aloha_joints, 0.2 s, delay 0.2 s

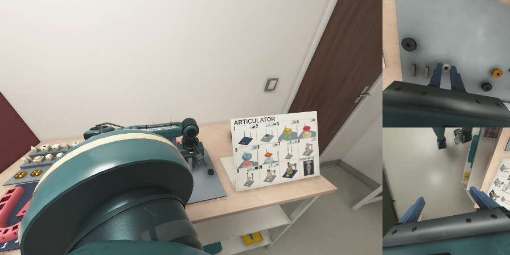R joints 137 36 -105 99 -51 98 -119, 390 -148 372, 0 0 -100, 0 100 0, 110. L joints -44 67 37 126 72 -92 91, 274 431 44, 0 0 -100, -94 33 0, 21. Torso joints 422. Base. Head 60 32. Camera 74 77 511, 42 73 -53, 86 -50 0
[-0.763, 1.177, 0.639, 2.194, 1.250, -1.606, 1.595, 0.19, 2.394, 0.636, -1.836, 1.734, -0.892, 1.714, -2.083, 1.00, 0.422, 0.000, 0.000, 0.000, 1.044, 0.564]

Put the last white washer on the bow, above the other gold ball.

[-0.815, 1.040, 1.000, 2.108, 1.315, -1.845, 1.314, 0.13, 2.393, 0.637, -1.836, 1.736, -0.893, 1.713, -2.083, 1.00, 0.423, 0.000, 0.000, 0.000, 1.042, 0.564]
